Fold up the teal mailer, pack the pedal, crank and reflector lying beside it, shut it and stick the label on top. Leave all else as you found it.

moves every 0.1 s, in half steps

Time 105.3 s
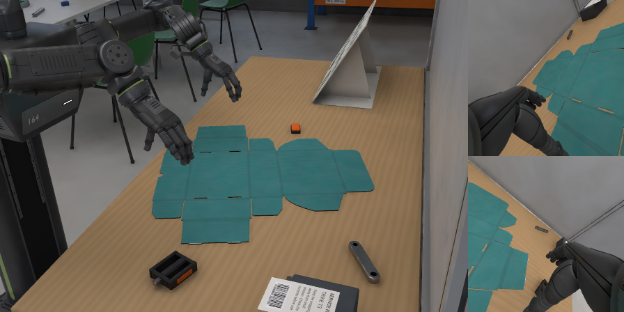C529 R461620472500600500589500454081t513490603i518589604m503590605r489590602l476588586e374569444 L483634580500600500411500546081t513510603i518411604m503410605r489410602l476412586e436596662

R498498499 L498498499
R498494499 L498494499
R498482499e502484501 L498482499e503482499
R498464499e502466501 L498464499e501464498
R496444499e500450500 L497444501e501448498
R496434501e500442500 L496432501e503442499
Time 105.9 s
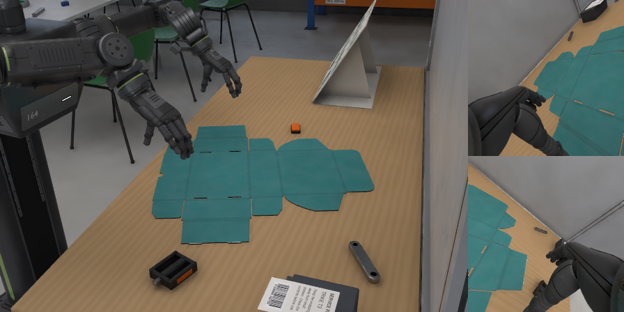C529 R461615472500600500589500454081t513490603i518589604m503590605r489590602l476588586e374565444 L483630580500600500411500546081t513510603i518411604m503410605r489410602l476412586e436592662

R496430501e500438500 L496428501e503438499
R498434499e502438501 L498432499e503436499
R498436499e502438501 L498436499e503436499
R498438499e502440501 L498438499e503436499
R498444499e502442501 L498444499e501440498
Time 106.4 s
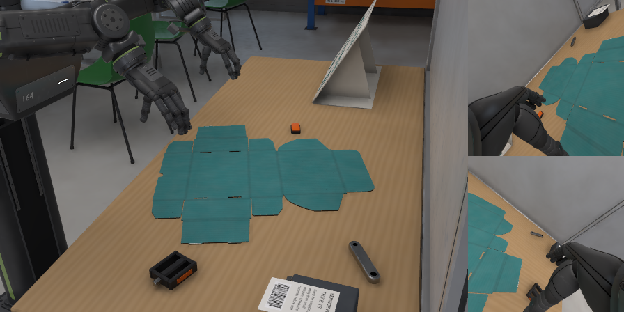C529 R461602472500600500589500454081t513490603i518589604m503590605r489590602l476588586e374553444 L483617580500600500411500546081t513510603i518411604m503410605r489410602l476412586e436580662

R496456499e503450499 L498456499e501446498
hold
hold
hold
hold
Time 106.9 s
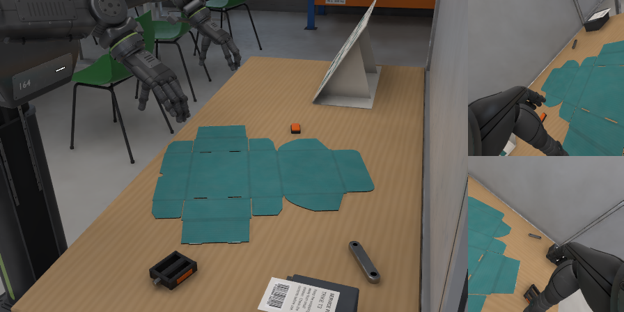C529 R461597472500600500589500454081t513490603i518589604m503590605r489590602l476588586e374546444 L484612580500600500411500546081t513510603i518411604m503410605r489410602l476412586e436573662

hold
B502498505
R497498501 B506493517
B511487533
B516481548
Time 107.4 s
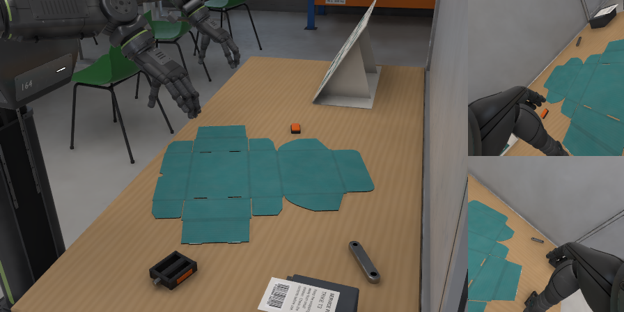C529 R466597474500600500591500458081t513490603i518589604m503590605r489590602l476588586e381546442 L483612583500600500409500542081t513510603i518411604m503410605r489410602l476412586e432573662

B520476560
L497498497 B523473569
B525472574
B526472575
B525473571
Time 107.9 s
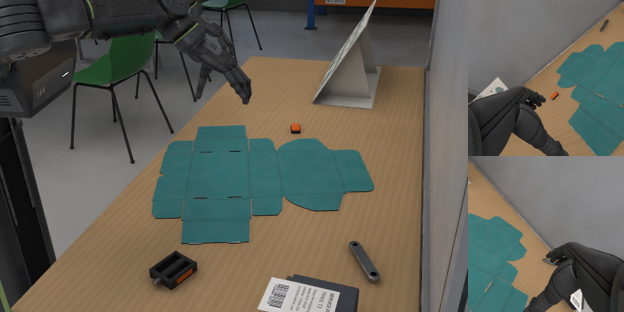C529 R489597487500600500598500481081t513490603i518589604m503590605r489590602l476588586e414546436 L479612597500600500402500519081t513510603i518411604m503410605r489410602l476412586e411573662

B522475564
B518479554
B513484541
B508490525
hold
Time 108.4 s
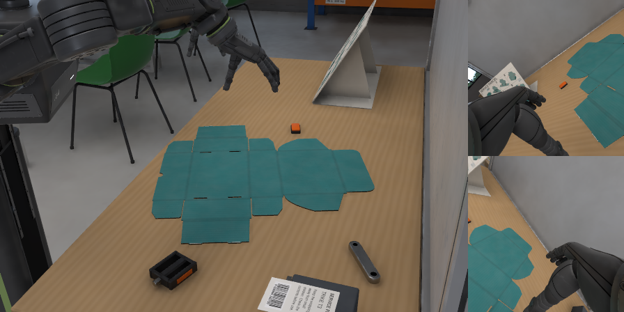C529 R504597500500600500600500499081t513490603i518589604m503590605r489590602l476588586e438546436 L475612606500600500400500501081t513510603i518411604m503410605r489410602l476412586e396573658

hold
hold
hold
hold
hold
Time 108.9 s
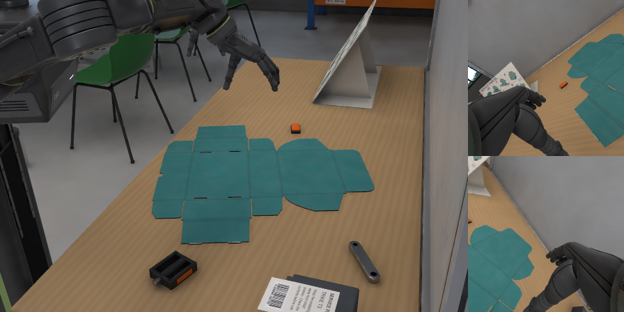C529 R503597500500600500600500499081t513490603i518589604m503590605r489590602l476588586e439546436 L475612606500600500400500501081t513510603i518411604m503410605r489410602l476412586e396573658

Lm500502500
Li498500500m500517498r500511501l500503502
Li496500500m500540486r500539494l501520506
Li496500500m501547466r501551474l505547495
Li497500500m502532462r502540458l506551470
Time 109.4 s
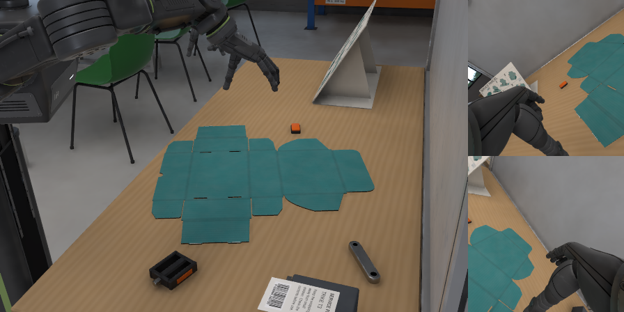C529 R503597500500600500600500499081t513490603i518589604m503590605r489590602l476588586e439546436 L475612606500600500400500501063t513510603i514411604m504458581r491458586l480450588e396573658

Lm501512473r502517462l504531461
Lr500503479l501507471
Lr500500493l500500490
Lr500500498
Rm500498500 Ll501500498
Ri498500500m500483498r500489501l500497502 Ll500499498
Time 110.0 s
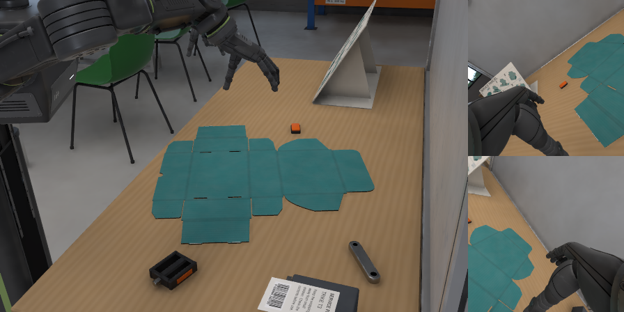C529 R503597500500600500600500499081t513490603i518589604m503588605r489589602l476588586e439546436 L475612606500600500400500501061t513511603i513411604m505463563r491466556l482468551e396573658

Ri496500500m500460486r500467495l501480506 Ll500499498
Ri496500500m501453466r501449473l505453495
Ri497500500m502468462r502458459l506450470
Rm501488473r502480461l504469461
Rr501496482l501493471
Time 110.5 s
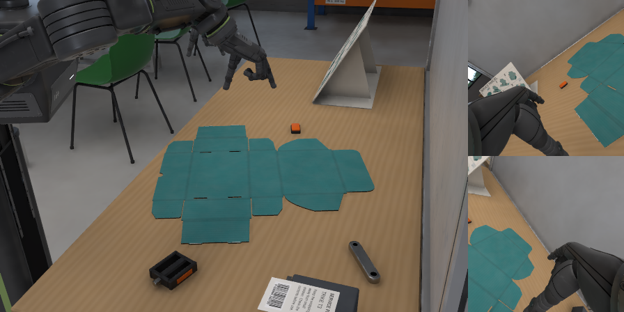C529 R503597500500600500600500499061t513489603i513589604m505537564r492534560l482532557e439546436 L475612606500600500400500501061t513511603i513411604m505463563r491466556l482467550e396573658

hold
Rr500500498
R496500501502500501500r500500497l500500498
R492506505507500505500r500500498
R482514515515500512500r500500498
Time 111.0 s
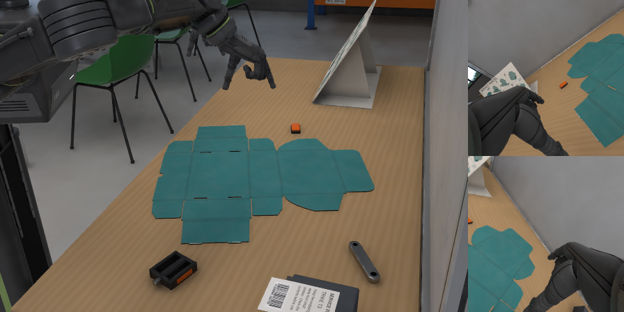C529 R503598501499600502600501499061t513489603i513589604m505537563r492534556l482533550e439547436 L475612606500600500400500501061t513511603i513411604m505463563r491466556l482467550e396573658

R471524528527502520500r500500499e503516492
R457530542540504530500e502522488
R443532558554506539500e502528484
R430528570567510550500e501536479
R422518580581516559500e501546475
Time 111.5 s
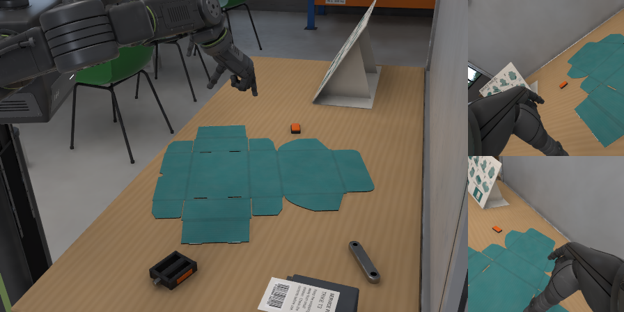C529 R493603512477592532597525499061t513489603i513589604m505537563r492534556l482533550e439551434 L475612606500600500400500501061t513511603i513411604m505463563r491466556l482467550e396573658

R418502585592524570500e498550471
R422480586601532579500e496558469
R434454582606540588500e493560468
R453430570611550598500e490570464
R480412550614560608500e484570462
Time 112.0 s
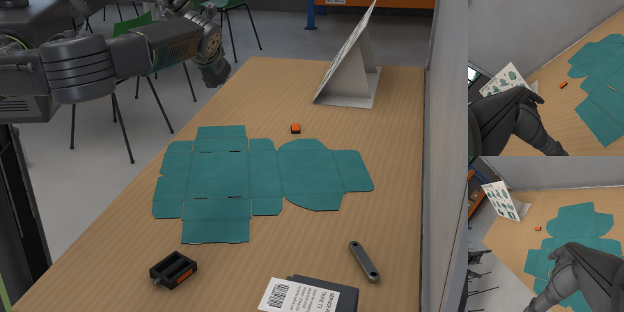C529 R479595530456529585570570512061t513489603i513589604m505537563r492534556l482533550e438561428 L475612606500600500400500501061t513511603i513411604m505463563r491466556l482467550e396573658

R513406522615570617500e478572460
R546414489612580626500e475572463
R578434456606586635500e466574458
R600468424601590643500e466574460
R611510396592592651500e460570464
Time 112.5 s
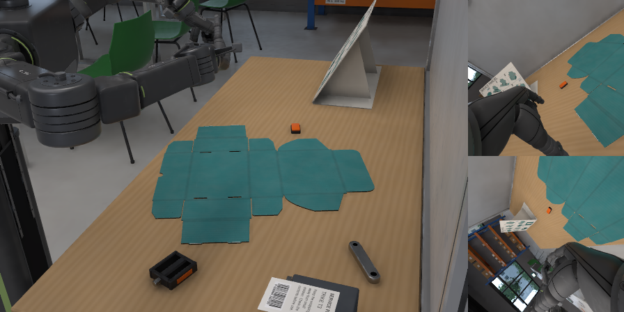C529 R492579526522449583512586550061t513489603i513589604m505537563r492534556l482533550e433574420 L475612606500600500400500501061t513511603i513411604m505463563r491466556l482467550e396573658

R607560375585592657500e454566462
R587606366576590660500e451558465
R556646365569586661500e448550466
R516674374560578662500e449546471
R473686388554572662500e446542472
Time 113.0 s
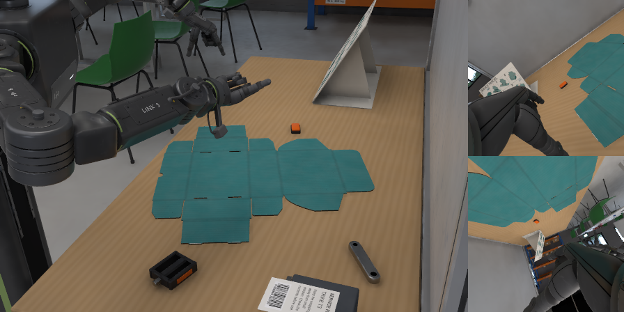C529 R509599502593483531480548585061t513489603i513589604m505537563r492534556l482533550e424585413 L475612606500600500400500501061t513511603i513411604m505463563r491466556l482467550e396573658

R434686406547564658500e448534474
R399672427541554651500e448524474
R377650446535544643500e453518478
R362622464532536633500e457514482
R356594479529530624500e461508484
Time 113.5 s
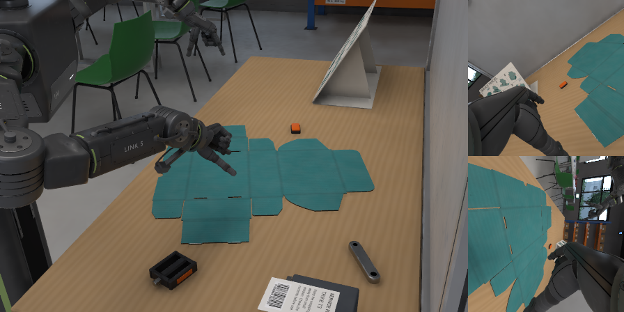C529 R488637486565576505491501600061t513489603i513589604m505537563r492534556l482533550e413590408 L475612606500600500400500501061t513511603i513411604m505463563r491466556l482467550e396573658

R361566490526524610500e468506488
R372542496523518596500e470504489
R387524499519512582500
R406512502516508568500
R429504502513504552500
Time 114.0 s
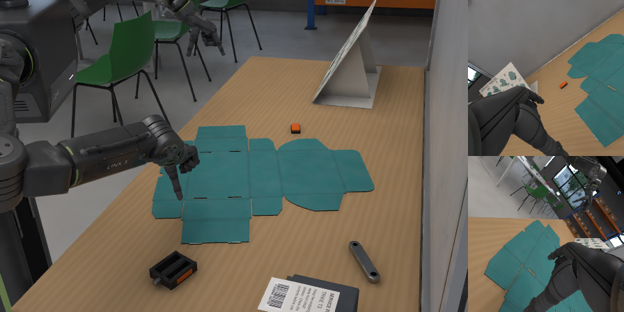C529 R463645485513598513507486599061t513489603i513589604m505537563r492534556l482533550e407590406 L475612606500600500400500501061t513511603i513411604m505463563r491466556l482467550e396573658

R452500502508504535500
R474498501
R487500502
R494500500501500503500
hold
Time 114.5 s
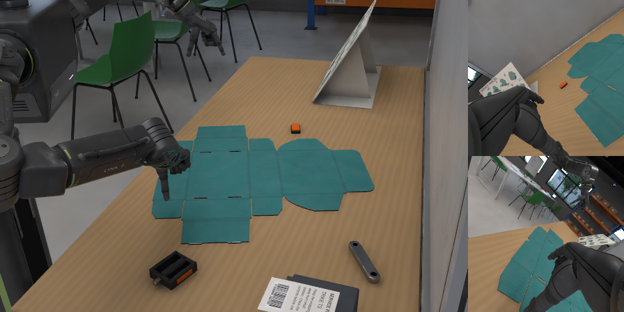C529 R458645485502599515510485598061t513489603i513589604m505537563r492534556l482533550e406590406 L475612606500600500400500501061t513511603i513411604m505463563r491466556l482467550e396573658

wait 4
R497498501
hold
hold
hold
R498508499t500504501i500497501 L487530478499528497500t500496501i500503501
R498518499t500508501i500492501 L476562459496554494500t500492501i500508501
R498526499t500510497i500489497 L468588442494578493500t500489497i500511497
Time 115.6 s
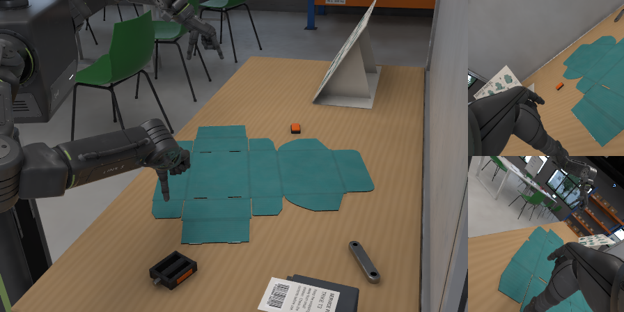C529 R458646485502599516510484598058t513492604i513587604m505537563r492534556l482533550e406591406 L474614605500600500400500507058t513508604i513413604m505463563r491466556l482467550e395574659

R498530499t500512491i500487489 L464598436492586493500t500488491i500513489
R498530499t500512487i500489487 L463600433490590492500t500488487i500511487
R498532499t500509490i500493492 L463602433491592490500t500491491i500506493
R498530499t500507498i501494499m501500498r500500499 L463602431491592490500t500492498i501506499m501500498r500500499l500500499
R498530499t500499499i500500498m500500499r500501500 L463602431491590490500t500501499i500500498m500500499l501500500
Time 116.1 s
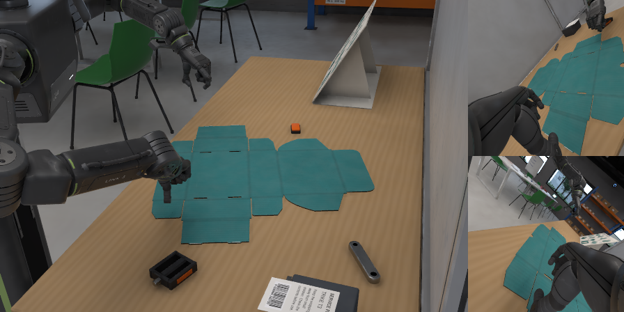C529 R458652485502599516510484598029t513510592i513568593m505537562r492534555l482533550e406593406 L467635591503600494425506566029t513489593i513432594m505463562r491466556l482467550e395578659

R498530499t500502499i500499499 L463602431490590492500t500498499i500501499
R498532499t500512497i501490496m500500498r500500498l501500499 L465602432490590492500t500489497i501510497m500500499r500500498l500500499
R497530501t500501498i500500499m500500501r500499500l501500500 L465602432490590492500t500499499i500502499m500500501r500500501l500500501
R497530501 L468596435491586490500t500503498i500497499r500500501l500500501
Ri499506501r500500501l500500501 L475570451492564493500t500506499i499494500l500500501
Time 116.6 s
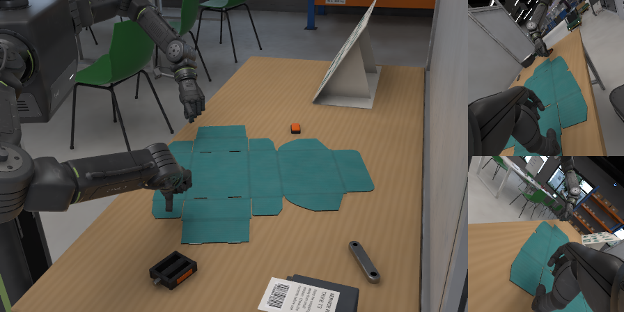C529 R458658485501599516510484598025t513514591i513565591m505537562r492533555l483533550e407595407 L461655578501599487476513596024t513486591i513435591m505463562r492466556l482467550e411581654

R498512499 L483540470
hold
L495504496
hold
hold
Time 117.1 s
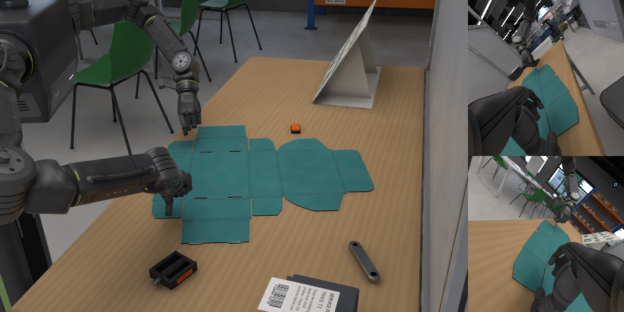C529 R458660485502599516510484598028t513511590i513567591m505537563r492534556l482533550e407596407 L459660574501599484492516598028t513489590i513433591m505463563r492466556l482467550e416584651

R497512501 L498514499
R496526505 L497526497
R493536506 L495536496
R493538506 L495536496
R494532504 L497532497
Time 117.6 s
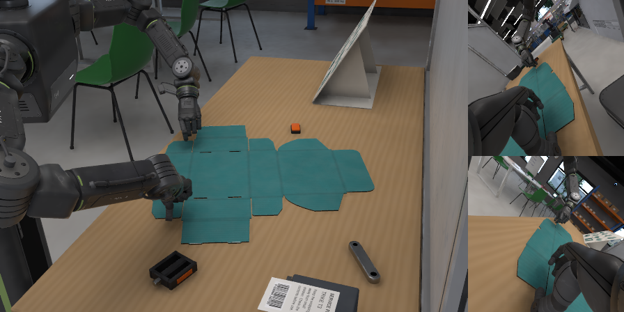C529 R458665486501599516510484598028t513511590i513567591m505537563r492534556l482533550e408598408 L459665573501599484492516598028t513489590i513433591m505463563r492466556l482467550e418586650

R496526505 L496526499
R497516503 L498516499501502498500
hold
hold
L498504499500500500500
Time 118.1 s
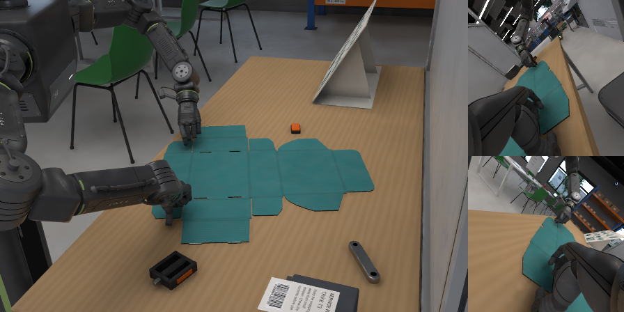C529 R457667487502599515510484598028t513512590i513567591m505537563r492534556l482533550e408600409 L458667573502599485493515599028t513488590i513433591m505463563r492466556l482467550e419587650

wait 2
Rt500499501
Lt500501500
hold
R499504502t500498500 L499504497t500502501
R500504511 L498504489
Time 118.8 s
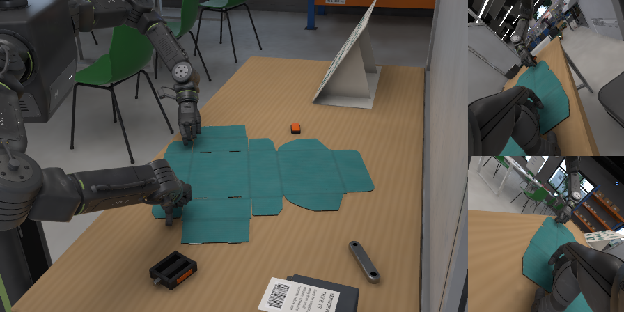C529 R457667487502599515510485598028t513511591i513567591m505537563r492534556l482533550e409600409 L458667573502599485493515599028t513489591i513433591m505463563r492466556l482467550e419587650

R499504519 L497504480e519498490
R499504519 L497504480
R499502515
R499496508t501500500 L498496493
R498486506 L498488495
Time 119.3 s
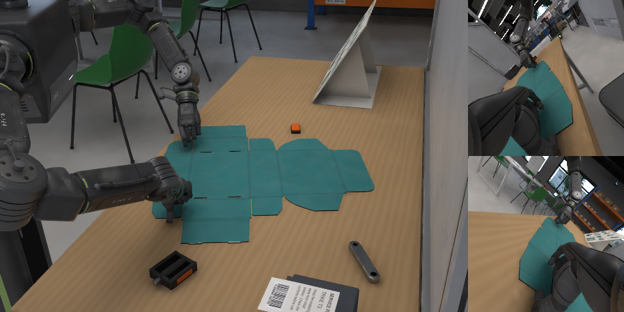C529 R457667489502599515510485598030t513509591i513567591m505537563r492534556l482533550e410600410 L458667571502599485493515599030t512491591i513433591m505463563r492466556l482467550e421586649

R497474508t501501500 L498474493t500499499
R497462509 L497462490t500498499
R497456514504500499500t500502499 L497456486496500501500
R498452518509500499500t500503499 L496454482492500499500t500497499
R499448527520500499500t500504499 L496450471481500499500t500496499
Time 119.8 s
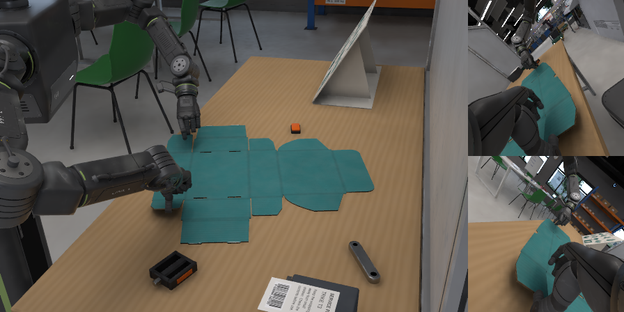C529 R457661490502599517510483598032t513508592i513567591m505537563r492534556l482533550e409598409 L459661569502599484493516598032t513492591i513433591m505463563r492466556l482467550e420584650

R499444538531498496500t500505498 L497444463468500499500t500495498
R499446551542498496500 L497446450458500498500
R499454561544500495500t500507498 L497454439455500496500t501493498
R499474572537500499500e516526514 L496472428463500497500t501493498
R501494579526500499500 L498494418475500499500
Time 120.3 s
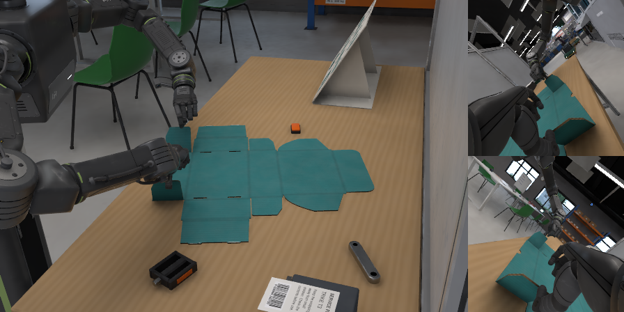C529 R457649501504592539509461592024t512516589i513567591m505537563r492534556l482533550e408599409 L458649559504592461493539592023t512484589i513433591m505463563r492466556l482467550e416587651

R503518578t501500500 L498518418t502500500
R502536575506500500500t501496501 L498536423t502504501e555530460
R502548569t500494501 L499548432t501506501
R496548563500500500500t500496501 L495550438498500499500t501504501
R493558553t500496501 L493558449t500504501
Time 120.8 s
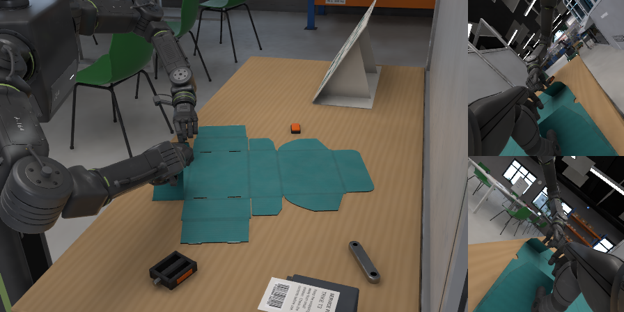C529 R458657515504590542509457590027t513512590i513567591m505537563r492534556l482533550e416606415 L458657545503590458493543590027t514487590i513433591m505463563r492466556l482467550e426593644

R496562541 L494562457503500499500
R497550526t500498500 L497548473t500503500
Lt500502500
L498510495500500500500
R499504504t501499500 L499504497
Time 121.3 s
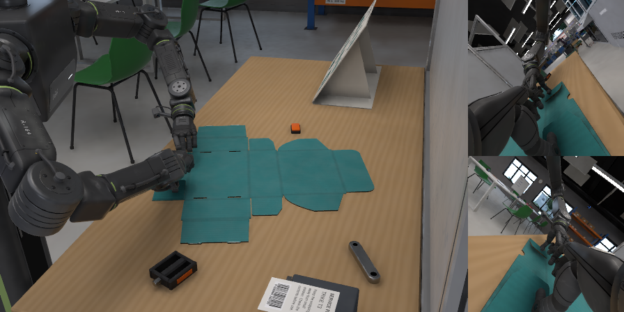C529 R457663518504591542509458590029t512511590i513567591m505537563r492534556l482533550e419611419 L458663541504591459493541591029t512489590i513433591m505463563r492466556l482467550e430598639

R499478496498500499500 L501480504500500500500
R500450487496500501500 L501452515502500501500
R498426471491500501500 L500426530508500501500t501501500e501418522
R495416456487500502500 L497416544515500501500e497394525
R495420445480500501500 L497418554519500501500e486398527
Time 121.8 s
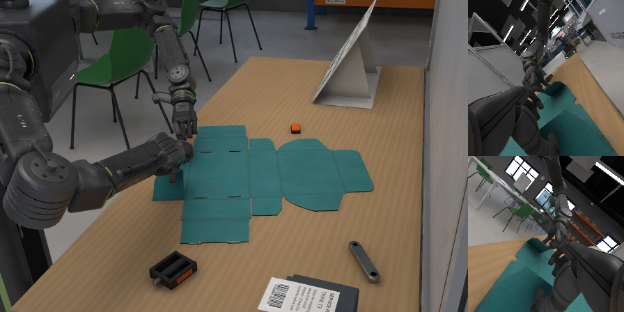C529 R458655515504592538509462592030t513510591i513567591m505537563r492534556l482533550e419605416 L458655545503593462493538592030t514490591i513433591m505463563r492466556l482467550e430588642

R502428437478500503500t500501500e486430467 L505426563523500502500t500499500
R521444431478502503500e487444476 L521444570522498504500t499499500
R539460429482502504500e491458484 L540460572520498503500
R561480426484504503500 L563480572516496502500
R578494426489506502500 L581492570513494500500
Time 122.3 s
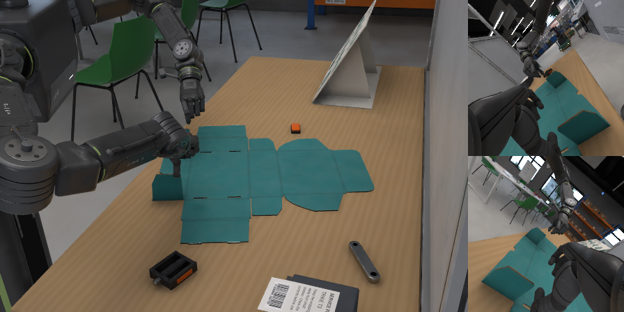C529 R464644500503597524511476596029t513511591i513567591m505537563r492534556l482533550e416594411 L465644559503597476491525597029t513489591i513433591m505463563r492466556l482467550e425575646

R596508431491506501500 L597506567510494502500
R606518437491504501500 L608518561508496501500
R614532450 L614532548508498501500e547524464
R618544462492498499500 L619544535506502500500
R619554471492496499500e577530564 L621552525507504498500
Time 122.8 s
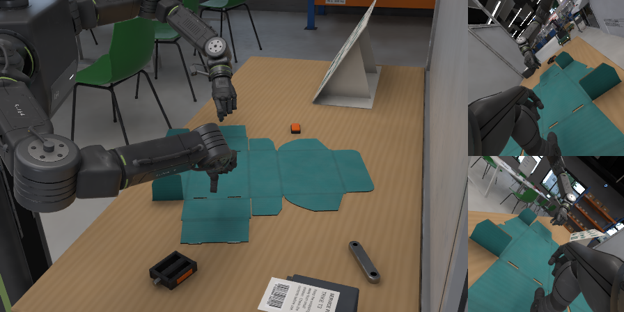C529 R485649489502598520512480597029t513511591i513567591m505537563r492534556l482533550e423597416 L486650570501598481490519598029t513489591i513433591m505463563r492466556l482467550e431579643

R620558476e581530576 L621556519507504498500e569562427
R618558479494496500500 L622558517507504498500e567574416
R613556482494496498500 L613556516507504498500
R583540488494496498500 L581542511
L545524506
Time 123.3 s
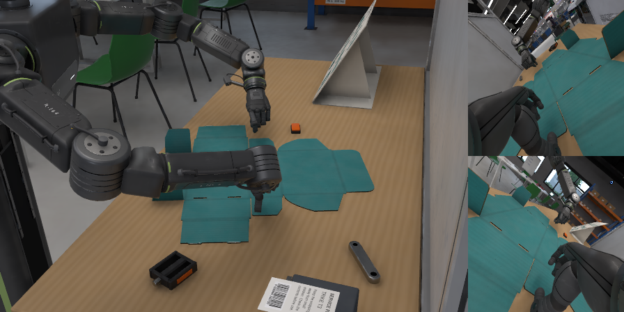C529 R507660485500599517509483598029t513511591i513567591m505537563r492534556l482533550e438603432 L508660573500599484493516598029t513489591i513433591m505463563r492466556l482467550e443591627

R516508497
hold
hold
hold
hold
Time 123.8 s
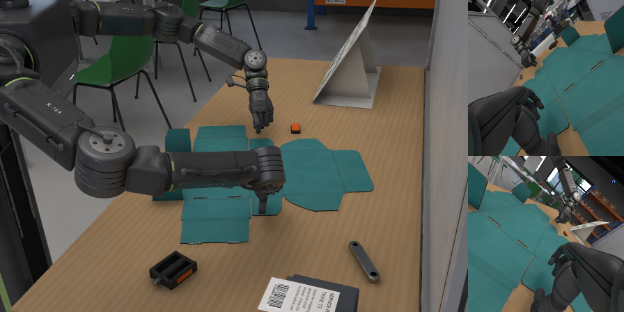C529 R508660485501599516509484598029t513511591i513567591m505537563r492534556l482533550e439603434 L509660574501599485493515599029t513489591i513433591m505463563r492466556l482467550e445593625

hold
hold
hold
L496498499
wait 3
R499508502 L498508499
R499518504 L499518497
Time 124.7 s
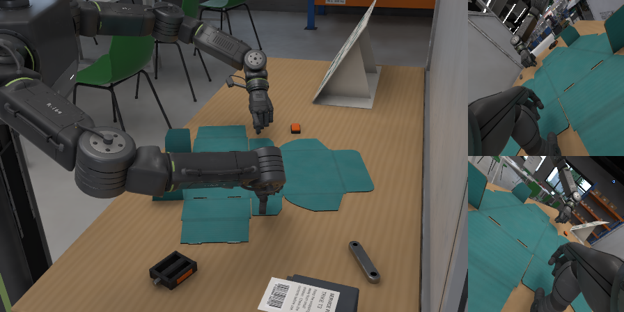C529 R508661485501599516509484598029t513511591i513567591m505537563r492534556l482533550e440603434 L509661573501599485493515599029t513489591i513433591m505463563r492466556l482467550e445593625

R498526506500502500500 L499526496
R498530506 L499528496e502532484
R498530506 L499530496497500501500e503534480
R500530506 L498530493
R499520515 L497522486
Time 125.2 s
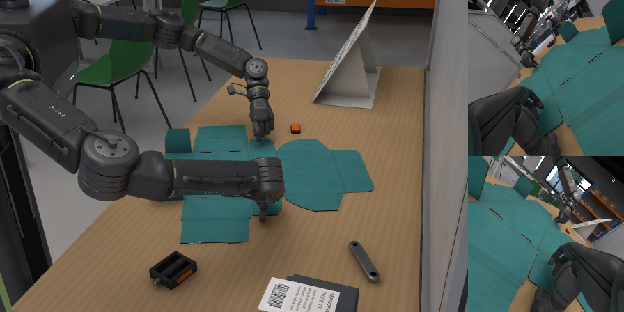C529 R508667486501599516510484598029t513511591i513567591m505537563r492534556l482533550e440606436 L509667572501599484493516598029t513489591i513433591m505463563r492466556l482467550e445598623

R499510521 L497510478
R497504520
R499502515 L497502486
R499494508 L498494493500500500500
R500486506t500501500 L498486493
